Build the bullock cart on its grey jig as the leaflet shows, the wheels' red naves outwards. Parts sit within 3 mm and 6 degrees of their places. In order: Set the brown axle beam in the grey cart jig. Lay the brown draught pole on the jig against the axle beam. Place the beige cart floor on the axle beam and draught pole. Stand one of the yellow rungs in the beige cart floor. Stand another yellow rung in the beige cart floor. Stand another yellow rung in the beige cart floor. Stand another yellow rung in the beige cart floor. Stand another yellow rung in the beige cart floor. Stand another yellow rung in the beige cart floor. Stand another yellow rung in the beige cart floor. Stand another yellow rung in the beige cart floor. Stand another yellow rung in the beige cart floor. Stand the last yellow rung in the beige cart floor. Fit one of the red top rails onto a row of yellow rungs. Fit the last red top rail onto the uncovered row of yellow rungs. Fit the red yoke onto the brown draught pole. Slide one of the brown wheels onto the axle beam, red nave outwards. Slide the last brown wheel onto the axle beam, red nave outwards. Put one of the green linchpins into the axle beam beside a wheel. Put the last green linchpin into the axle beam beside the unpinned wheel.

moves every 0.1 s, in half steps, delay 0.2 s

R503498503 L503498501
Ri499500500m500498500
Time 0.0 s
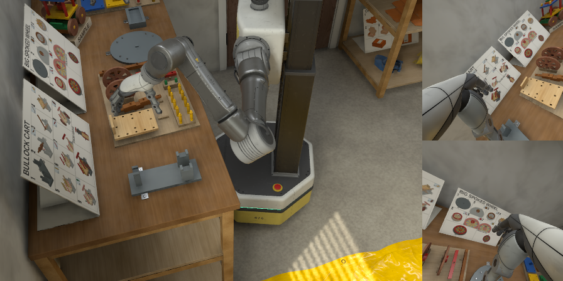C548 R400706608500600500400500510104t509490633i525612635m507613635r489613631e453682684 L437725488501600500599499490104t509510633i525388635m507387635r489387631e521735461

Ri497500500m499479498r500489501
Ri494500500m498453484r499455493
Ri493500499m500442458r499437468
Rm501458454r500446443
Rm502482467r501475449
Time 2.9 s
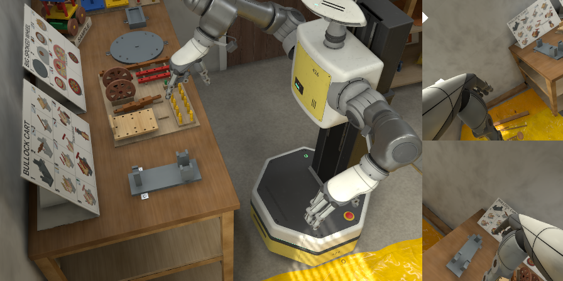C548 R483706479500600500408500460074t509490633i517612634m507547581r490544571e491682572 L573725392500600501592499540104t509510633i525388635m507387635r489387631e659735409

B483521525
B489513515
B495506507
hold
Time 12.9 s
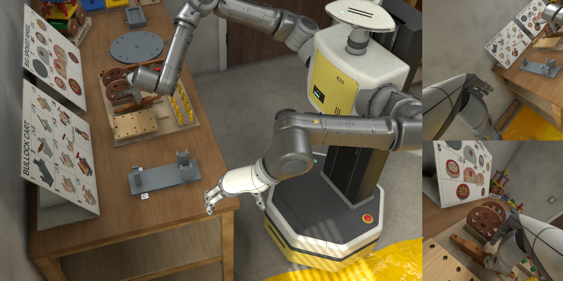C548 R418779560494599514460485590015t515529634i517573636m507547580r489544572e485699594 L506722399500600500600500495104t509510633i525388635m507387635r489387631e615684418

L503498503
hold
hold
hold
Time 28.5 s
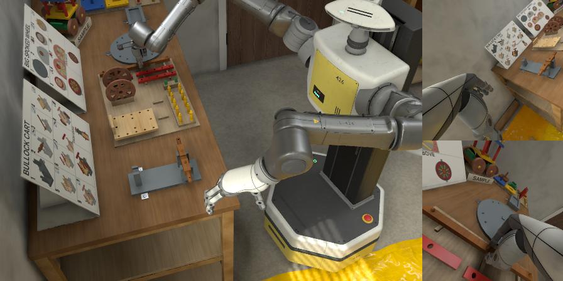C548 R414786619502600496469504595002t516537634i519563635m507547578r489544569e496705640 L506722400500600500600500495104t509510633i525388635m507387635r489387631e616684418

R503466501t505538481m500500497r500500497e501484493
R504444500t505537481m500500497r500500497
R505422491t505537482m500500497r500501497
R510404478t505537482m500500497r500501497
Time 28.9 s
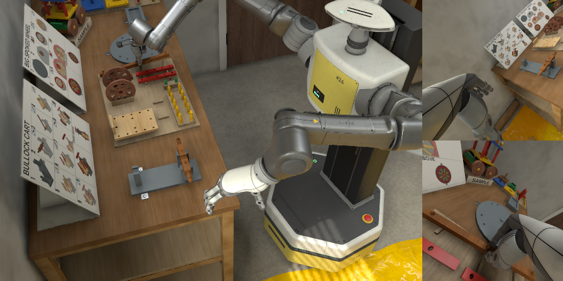C548 R414780619501600496469504595001t516538633i517563635m507547574r489544566e497702640 L506722400500600500600500495104t509510633i525388635m507387635r489387631e616683418

R516398453503502501500t505537482m500500497r500501497
R524404421503502503500t505537482m500500497r500501497e497460460
R532422396503502503500t505537482m500500497e490458443
R537438381503500503500t505537482m500501497r500501498e483462433
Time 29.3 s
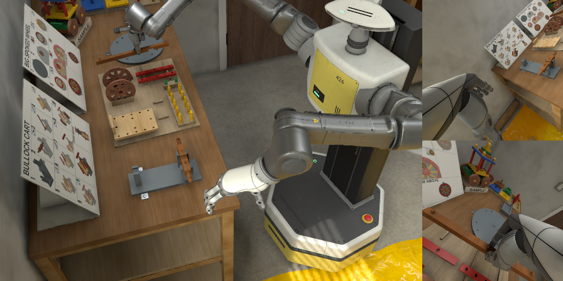C548 R417760610500600497470503595001t516538634i517563635m507547571r489545562e499696637 L506722400500600500600500495104t509510633i525388635m507387635r489387631e616684418

R538454374505500502500t505537482r500501499e479468424
R541466370506502504500t505537482e479472413
R541474366504502505500t505537482e479474404
R541480366503502503500t505537482e481478399
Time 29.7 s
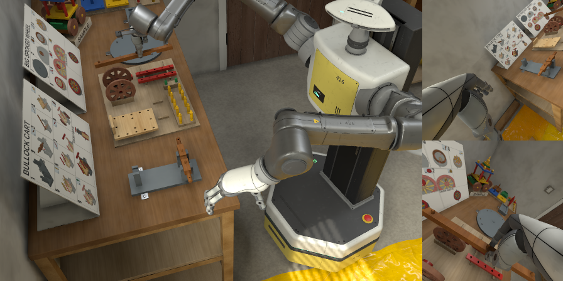C548 R424750585497600500471499596002t516538634i517563635m507548568r489546560e496688623 L506722400500600500600500495104t509510633i525388635m507387635r489387631e616684418

R543488365503502503500t505537482e485476388
R543494365504502505500t505537482e497470375
R542496368504502505500t505537482e505472369
R540500368504502505500t505537482e513480363
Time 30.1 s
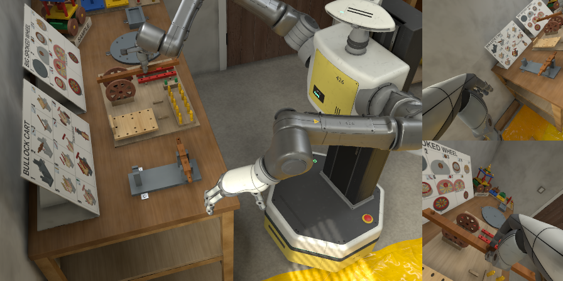C548 R432747556493600504472495596002t516538634i517563635m507548568r489546560e494682601 L506722400500600500600500495104t509510633i525388635m507387635r489387631e616683418

R540504368504500505500t505537482e515494362
R541506370504500505500t505537482e521504361
R540510373503502503500t505537482e530512360
R540514373503502503500t505537482e529528363
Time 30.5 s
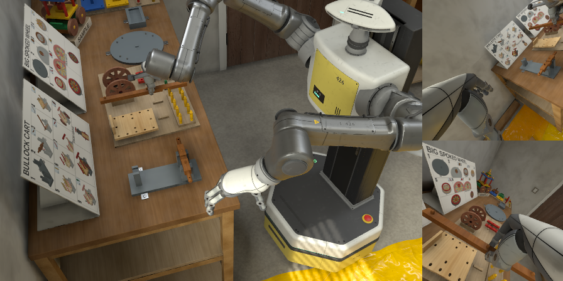C548 R440748528490599508474490596002t516538634i517563635m507548568r489546560e498679573 L506722399500600500600500495104t509510633i525388635m507387635r489387631e616684418

R541518370504500505500t505537482e537540361
R540524373502500505500t505537482e546552361
R539528375502500504500t505537482e545572370
R537534383502500504500t505537482e540594379
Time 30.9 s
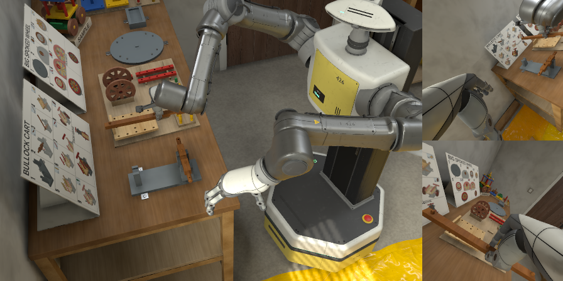C548 R448752500488599511475486596002t516538634i517563635m507548568r489546560e506686544 L506722399500600500600500495104t509510633i525388635m507387635r489387631e616684418

R530542401t505537482e537602396
R522546431t505537482
R512542464499500503500t505537482
R505532491t505537482
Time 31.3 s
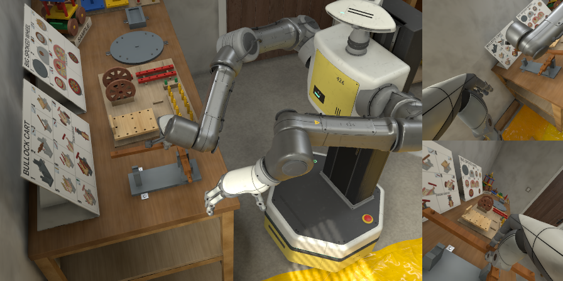C548 R454761478487598513476484596002t516538634i517563635m507548568r489546560e514704523 L506722399500600500600500495104t509510633i525388635m507387635r489387631e616683418

R502520504t505537482
R501514506t505537482
R502508504t505537482
Rt505537482
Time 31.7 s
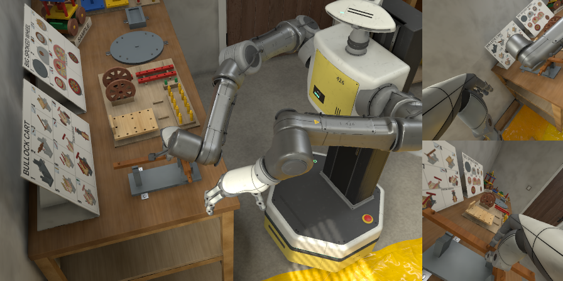C548 R455766477486598513476484596002t516538634i517563635m507548568r489546560e514708521 L506722400500600500600500495104t509510633i525388635m507387635r489387631e616683418

Rt505537482
Rt505537482
Rt505537482
Rt505537482
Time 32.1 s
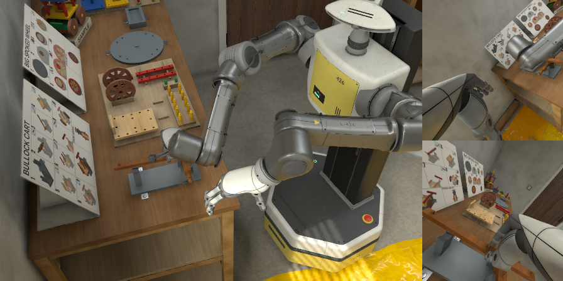C548 R455767476486598513476484596002t516538634i517563635m507548568r489546560e514708521 L506722399500600500600500495104t509510633i525388635m507387635r489387631e616683418

Rt505537482
R501500508t505537482
R502500510t505537482
Rt505537482
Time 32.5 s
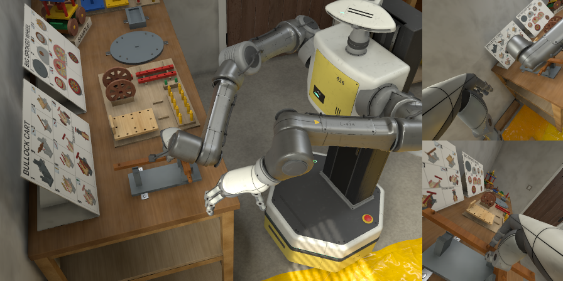C548 R455767477486598513476484596002t516538634i517563635m507548568r489546560e514708521 L506722399500600500600500495104t509510633i525388635m507387635r489387631e616683418

Rt505537482
Rt505537482
Rt505537482
R503498503502502504500t505537482
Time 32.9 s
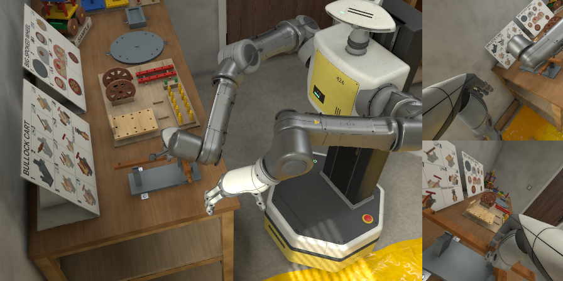C548 R455767477486598512476484596002t516538634i517563635m507548568r489546560e514707522 L506722399500600500600500495104t509510633i525388635m507387635r489387631e616683418

R504500500505502511500t505537482
R504504500506502513500t505537482
R503506501t505537482
R500506504t505537482
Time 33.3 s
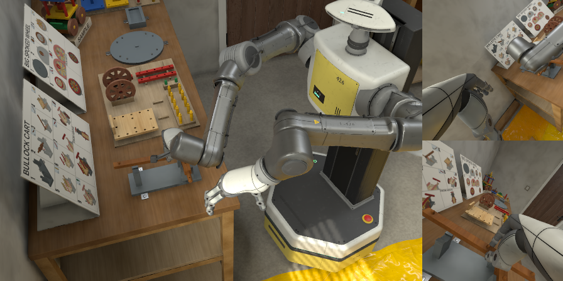C548 R455767477480597515478480596002t516538634i517563635m507548568r489546560e515709520 L506722399500600500600500495104t509510633i525388635m507387635r489387631e616683418

R497504503t505537482
R497502503501500497500t505537482
R498504501502500495500t505537482
R499508503502500490500t505537482
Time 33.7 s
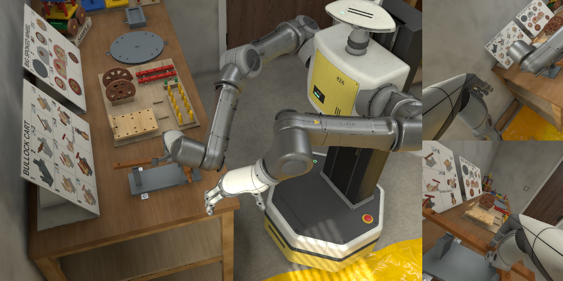C548 R454769477480597516478480595002t516538634i517563635m507548568r489546560e515711519 L506722400500600500600500495104t509510633i525388635m507387635r489387631e616683418

R497512503503500488500t505537482
R500510504504500489500t505537482e526572464
R503506503501500493500t506537482e527556473
Rt506537482e515532485
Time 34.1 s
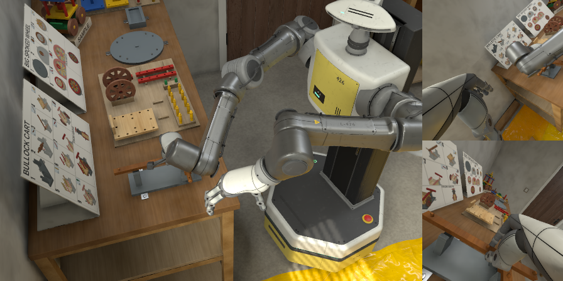C548 R454771476489598519477479595002t516538634i517563635m507548568r489546560e518721515 L506722399500600500600500495104t509510633i525388635m507387635r489387631e616684418

Rt506537482
R503500507496500500500t506537482
R502502510488500499500t506537482e472454530
R501504513479500496500t506537482
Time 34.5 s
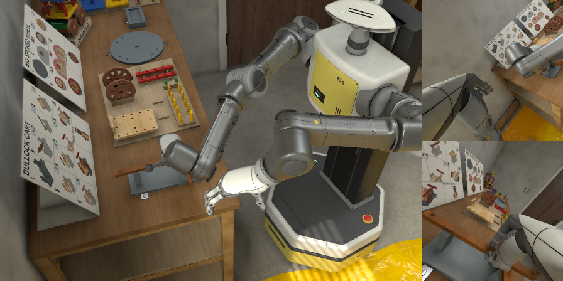C548 R454772476490598518477481595002t516538634i517563635m507548568r489546560e519723514 L506722399500600500600500495104t509510633i525388635m507387635r489387631e616683418

R500506515473500494500t506537482
R500504515473500494500t506537482
R501502513482500495500t506537481
Rt506537482
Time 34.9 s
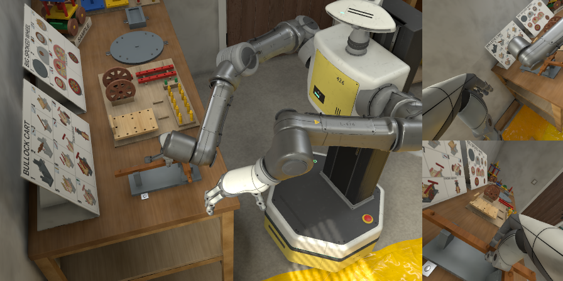C548 R454773477493600500476498597002t516537634i517562635m507548568r489546560e511707525 L506722399500600500600500495104t509510633i525388635m507387635r489387631e616684418

Rt506537481
Rt506537481
Rt504532485i506468483
Rt502514496i502486495
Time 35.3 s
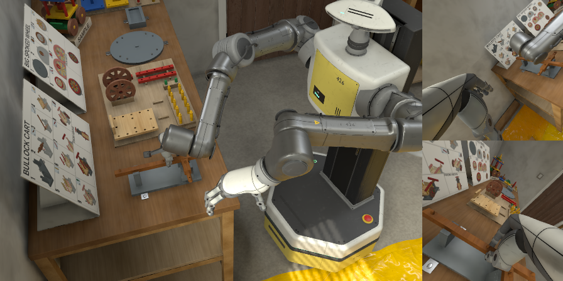C548 R454773477494600499476500597002t516537634i517562635m507548568r489546560e509705527 L506722399500600500600500495104t509510633i525388635m507387635r489387631e616684418

Rt500501500i500501500
Rt500499500
Ri500501500
Rt500501499i500501500
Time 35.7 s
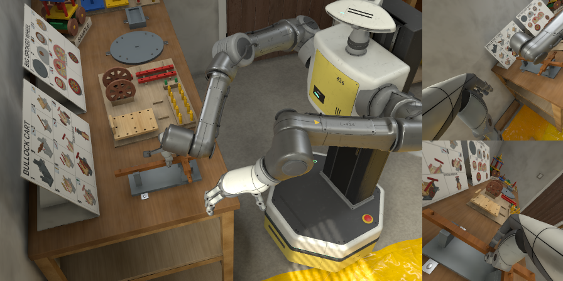C548 R454773477494600499476500597006t516534634i517564635m507548568r489546560e509705527 L506722399500600500600500495104t509510633i525388635m507387635r489387631e616684418

Rt500500499i499502500
Rt499497499i499506500m500500502r500499502
Rt499495500i499507500m500499505r500499506
Rt499495500m500499504r500499506
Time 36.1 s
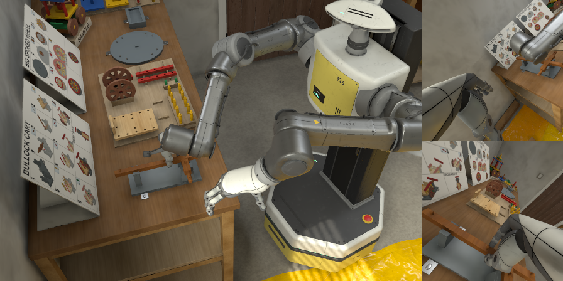C548 R454773477494600499476500597009t516532634i517566635m507548568r489546560e509705527 L506722399500600500600500495104t509510633i525388635m507387635r489387631e616684418

Rt500498501i500503500m500499507r500499506
Rm500500505r500499505
Rm500501504r500499504
R502488504m500500502r500499503
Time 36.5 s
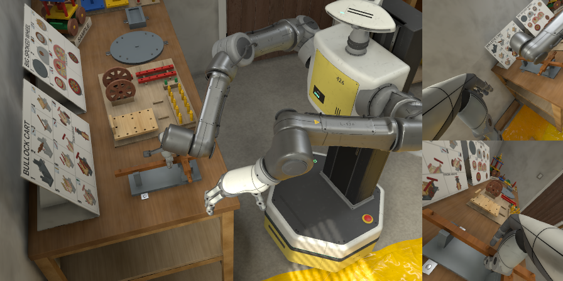C548 R454773477494600499476500597015t515528634i517572635m507547576r489544568e509705527 L506722399500600500600500495104t509510633i525388635m507387635r489387631e616684418

R502476504m500499503
R497460508500494500500m500500503
R489448516500486500500
R471446533499474498500
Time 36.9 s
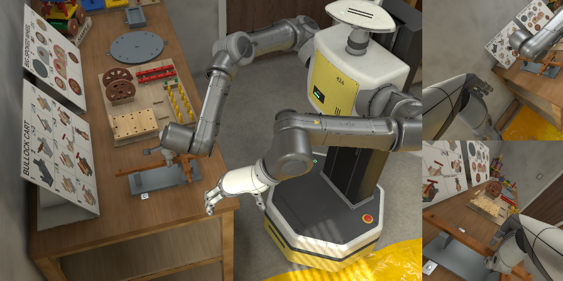C548 R454769477494600499474500597014t515529634i517572635m507546579r489543571e510703528 L506722399500600500600500495104t509510633i525388635m507387635r489387631e616684418

R452452550499462498500e476448559
R441466559499454498500e471450572
R440478562499450498500e468458580
R439488560499448498500
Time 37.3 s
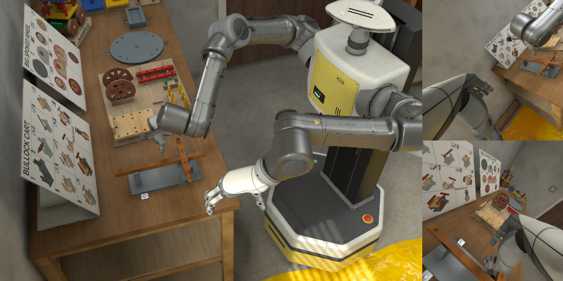C548 R445760486496600497451500587015t515529634i517572635m507547580r489543571e505691540 L506722400500600500600500495104t509510633i525388635m507387635r489387631e616683418

R442494556500446500500
R444498556500444500500
R444502556499444498500
R444504556499444498500e470500586
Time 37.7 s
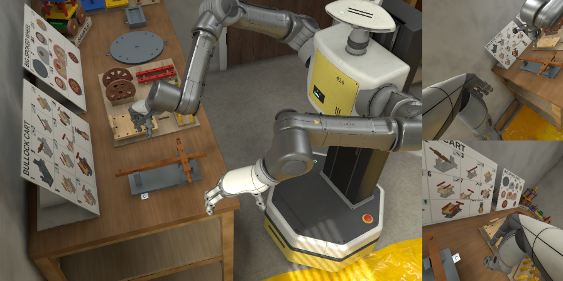C548 R432758497499600497421501561015t515529634i517572635m507547580r489543571e498685559 L506722399500600500600500495104t509510633i525388635m507387635r489387631e616684418

R444508556499444498500e473506582
R444510556500446500500
R442512556500446500500
R440516557500446500500
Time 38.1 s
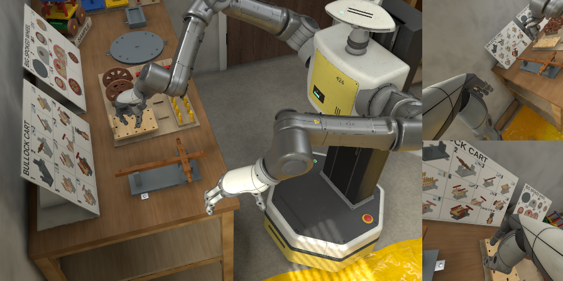C548 R420760509502600498403502525015t515529634i517572635m507547580r489543571e493685577 L506722399500600500600500495104t509510633i525388635m507387635r489387631e616684418

R439520560500448500500
R437524561500452500500e476540554
R436528559500458500500e479544542
R448532550498468501500e480544529
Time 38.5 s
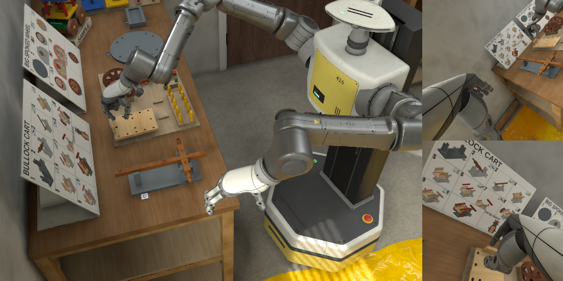C548 R407764520503600501401503487015t515529634i517572635m507547580r489543571e488692592 L506722400500600500600500495104t509510633i525388635m507387635r489387631e616684418

R463534536498478501500
R482528519498488501500
R495522509
R501512502
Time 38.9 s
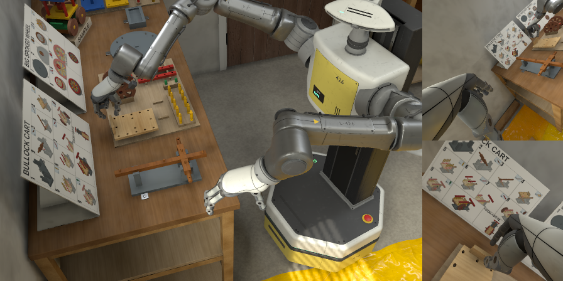C548 R399771528503600501405503470015t515529634i517572635m507547580r489543571e485699597 L506722400500600500600500495104t509510633i525388635m507387635r489387631e616684418

hold
hold
hold
hold
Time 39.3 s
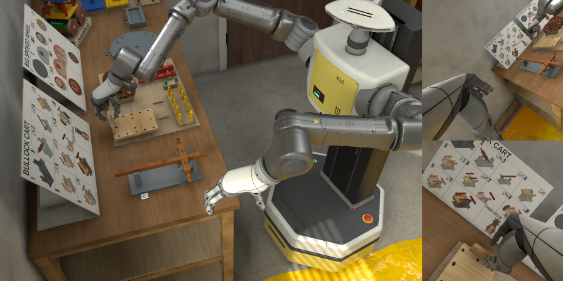C548 R399773528503600501405503470015t515529634i517572635m507547580r489543571e484700597 L506722400500600500600500495104t509510633i525388635m507387635r489387631e616684418

hold
R502498499
hold
hold
